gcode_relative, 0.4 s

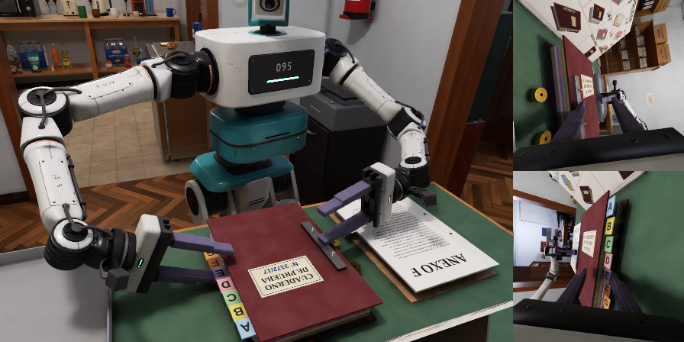R 433 -337 52, 18 89 -43, -9 -42 -90, 56. L 493 -133 104, 0 -99 -17, 0 -17 99, 63. Base. Camera 907 -564 536, -74 48 -48, 53 85 2

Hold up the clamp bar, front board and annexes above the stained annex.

T1 G91 G1 X13.2 Y30.8 Z8.1 A9.9 B-2.4 C-0.2 S41.0
T2 G91 G1 X0.0 Y0.0 Z0.0 A0.0 B0.0 C0.0 S64.5
